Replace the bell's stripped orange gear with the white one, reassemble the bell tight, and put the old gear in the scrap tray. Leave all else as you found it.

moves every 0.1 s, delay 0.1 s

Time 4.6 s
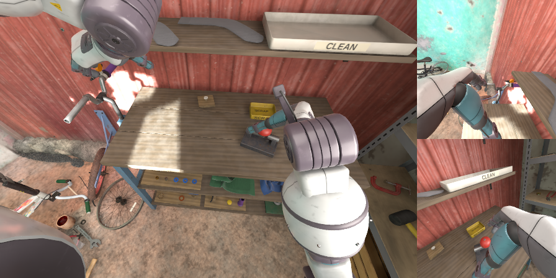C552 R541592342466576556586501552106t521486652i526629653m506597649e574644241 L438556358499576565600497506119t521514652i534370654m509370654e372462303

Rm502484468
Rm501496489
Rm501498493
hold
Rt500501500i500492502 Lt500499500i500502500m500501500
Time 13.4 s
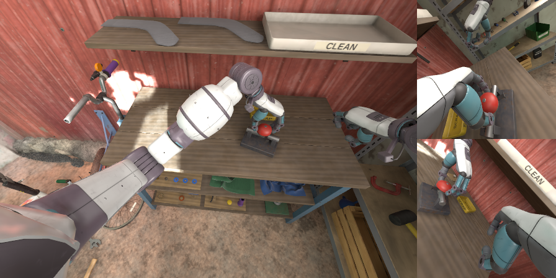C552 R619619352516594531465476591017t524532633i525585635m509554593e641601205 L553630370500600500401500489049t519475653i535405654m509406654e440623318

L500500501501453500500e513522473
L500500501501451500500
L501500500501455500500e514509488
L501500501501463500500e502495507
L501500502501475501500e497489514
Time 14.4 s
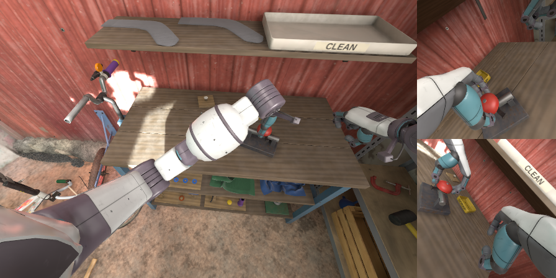C552 R619619352517594531465476591017t524532633i525585635m509554593e641601205 L553630370500600500452500412049t521477653i534406654m508409654e445629311

L500500501500500500500
hold
Lt502474495i498510499m501509498
hold
Lt502478496i499509499m500508498
Lt501491499i500504500m500504499e498497504
L501500502t500501500i500500499m499500500e495494508
L501499502e494491511
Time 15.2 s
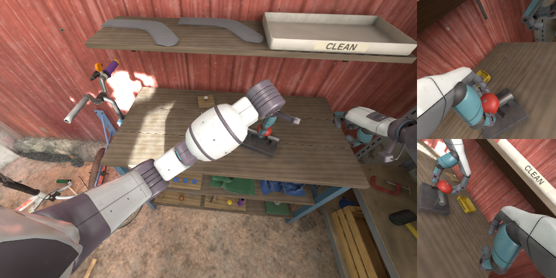C552 R619619352516594531465476591017t524532633i525585635m509554593e641601205 L552630370500600500453500412050t522478653i534405655m509408655e444629311

L500498502t500500499i500499500m500499500e493491511
L501497500t500499500i500498501m500498500e496493508
L503495498t500500499i500497501m500497500
L508496498t500504500i500495500m500493500
L514499499500501500500
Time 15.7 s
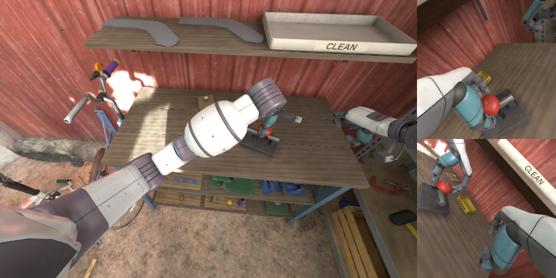C552 R619619352517594531465476591017t524532633i525585635m509554593e641601205 L553628370500600500452500412056t521481653i534403655m508406655e442625315

L521501506i500498500m501496500e511487514
L525500513500502500500e510479522
L521499520t500498500e511480520
L516500523500502500500t499492500
L507501525t495489500
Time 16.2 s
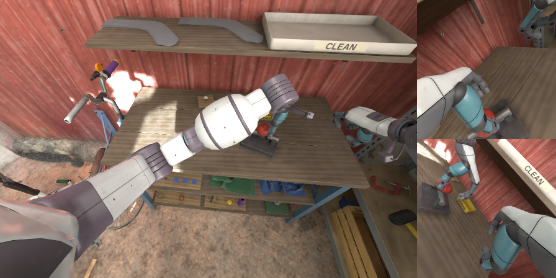C552 R619619352517594531465476591017t524532633i525585635m509554593e641601205 L563628374500600500451500413072t527493653i534400655m509401655e448619321

L498501527501502500500t492488500
L487502524501503500500t489490500
L478502520t487496500
L473503509500503500500t485504500
L473502499500503500500t489509500
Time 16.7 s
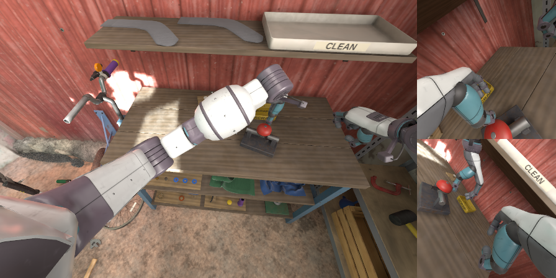C552 R619620352516594531465476591017t524532633i525585635m509554593e641601205 L561628384499600500449500414051t523472653i534400655m509401655e448616324

L478502488t493513500
L484501481501502500500t499513501
L493501476500502500500t502512501
L501501475500502500500t504509501e494505495
L511501478500502500500t507506500
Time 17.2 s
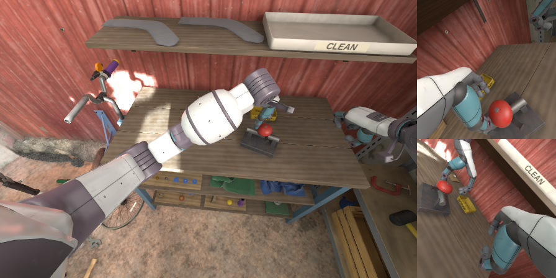C552 R619619352516594531465476591017t524532633i525585635m509554593e641601205 L553628378500600500446500416065t511485653i534400655m509401655e439619322

L518501483t510502501
L524501491499501500500t512498501
L526501500499501500500t511492501
L523501510500502500500t508488500
L517501519t504485500
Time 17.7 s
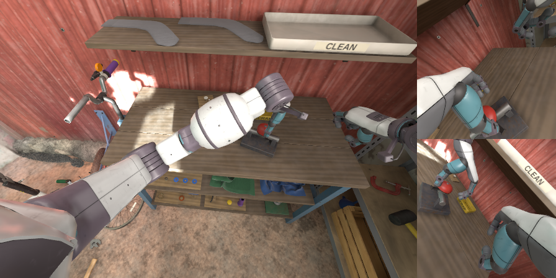C552 R619619352517594531465476591017t524532633i525585635m509554593e641601205 L562628372500600499443499418075t524496653i534400655m509401655e445619322

L507501524501502500500t499484500
L498501526t496487500
L488501524501502500500t493492500
L480502519500502499500
L475502509500503499500t489504500
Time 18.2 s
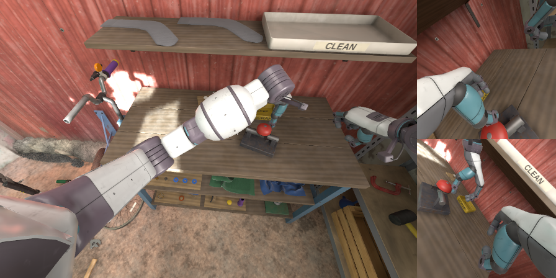C552 R619619352516594531465476591017t524532633i525585635m509554593e640601205 L564627382499600500442500419052t531473652i534400655m509401655e448615324

L474502499500503500500t488509500
L478502488t489514501e475504496
L483502480500502500500t493519502
L492502475500502500500t500519502
L501502474500502500500t503514501
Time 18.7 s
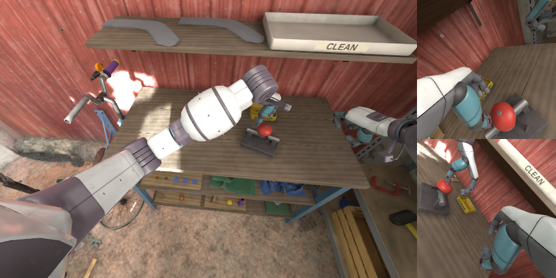C552 R619619352516594531465476591017t524532633i525585635m509554593e641601205 L554628380500600500439500421060t512481652i534400655m509401655e438617324

L512501478t507508501
L519500483500501500500t509503501
L528501486500502500500t509498501
L534501489t509492500
L533501507500502500500t506489500
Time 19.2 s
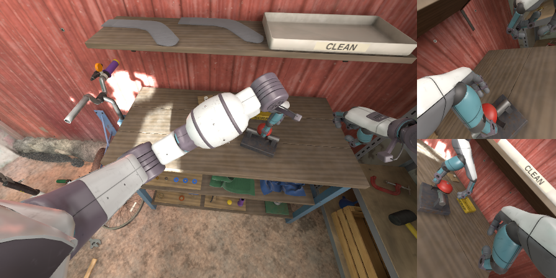C552 R619619352517594531465476591017t524532633i525585635m509554593e641601205 L562628370500600500436500423074t520495653i534400655m509401655e442619321

L526500529t503490500
L506500543500502500500t499495500e508483515
L485500544500502500500t497497500
L465500530500502499500t497499500e475500502
L453500511500502499500t496501500e464510493
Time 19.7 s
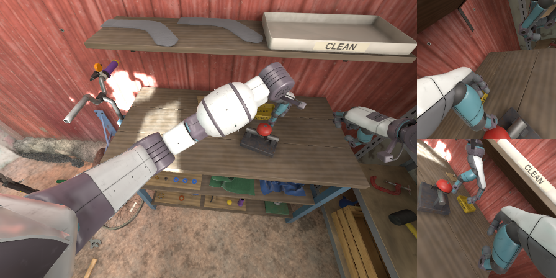C552 R619620352516594531465476591017t524532633i525585635m509554593e640601205 L566628385499600500434499425062t524483653i534400655m509401655e449613326

L456501486501502499500
L466501467501503500500t498505500
L484500462t500502500
L498500468
L507501477499501501500t501500500
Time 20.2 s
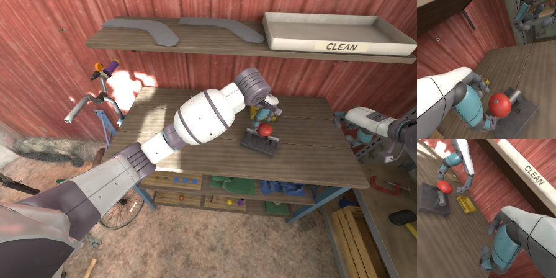C552 R619619352516594531465476591017t524532633i525585635m509554593e641601205 L550628376500600501431501427063t521484653i534400655m509401655e434619321

L510501484499502501500
L507500491499510500500
L503500496500521500500
L499500499500536500500
L499500500499547500500
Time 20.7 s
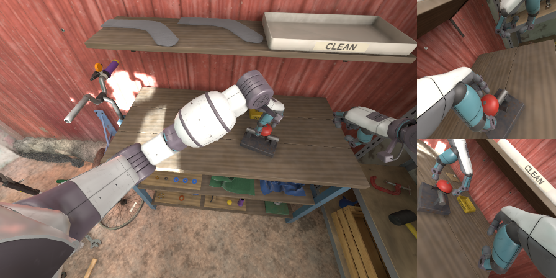C552 R619619352516594531465476591017t524532633i525585635m509554593e641601205 L553628369499600501419500442063t521484653i534400655m509401655e433620321

L499500502499546500500
L500500502499538499500
L500500501499523499500
L500499500499510499500
hold
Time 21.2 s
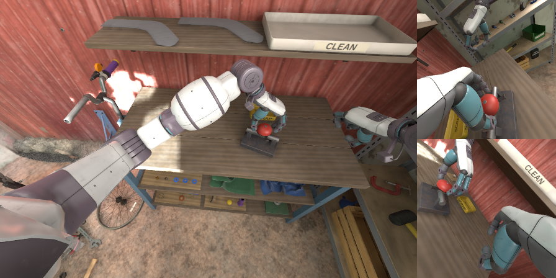C552 R619620352516594531465476591017t524532633i525585635m509554593e641601205 L553628369500600501400500499063t521484653i534400655m509401655e430610328

hold
hold
L500502501499503500500
L500504500500506500500t500498500i500502500m500502500
L499505500500505500500t500495500i500505500m500505500
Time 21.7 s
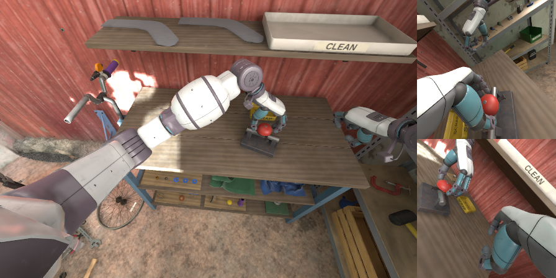C552 R619619352517594531465476591017t524532633i525585635m509554593e641601205 L553628370500600500400500502063t521484653i534400655m509401655e431610329

L499504500500503500500t500491500i500509500m500505500
Lt500490500i500505500m500505500
L500500500t500496500i500501500m500501500
Lt500494499i499504499m500504499
Lt501484497i499509498m500509497
Lt502476495i498513498m499513497
L500500500500499500500
